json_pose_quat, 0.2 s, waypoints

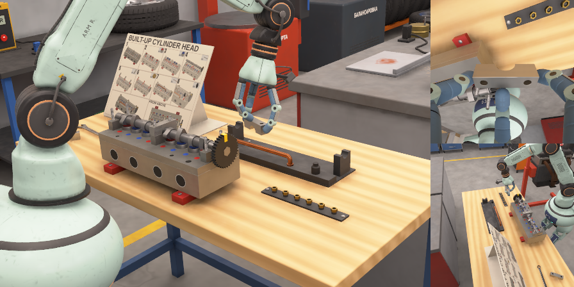R 316 -273 190, -29 16 -94, -85 -49 18, 55, tips 0 -46 146, 45 29 148, 6 -3 134. Base. Camera -793 -885 655, 78 50 -38, 51 -86 -6
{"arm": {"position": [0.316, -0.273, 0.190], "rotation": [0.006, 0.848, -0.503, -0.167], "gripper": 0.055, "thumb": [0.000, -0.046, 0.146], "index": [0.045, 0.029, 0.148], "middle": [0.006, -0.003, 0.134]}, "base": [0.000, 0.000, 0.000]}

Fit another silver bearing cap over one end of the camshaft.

{"arm": {"position": [0.305, -0.236, 0.207], "rotation": [-0.038, 0.706, -0.688, -0.165], "gripper": 0.040, "thumb": [0.000, -0.040, 0.146], "index": [0.040, 0.022, 0.147]}}
